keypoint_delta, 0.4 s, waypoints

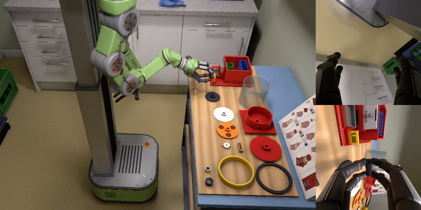R 283 968 1213, 91 42 -5, 42 -91 1, 7, tips 18 -10 145, 18 13 146, -18 12 145, -18 -11 145. L -197 1348 1453, -43 87 26, -82 -25 -51, 126, tips 18 74 147, 18 -74 147, -18 -74 147, -18 74 147. Base. Camera 1939, 1 70 71, 100 -1 0

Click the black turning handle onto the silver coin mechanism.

R504541599529426501512434501t500534476i500452462m500454464r500545465 L500500500 B500500500
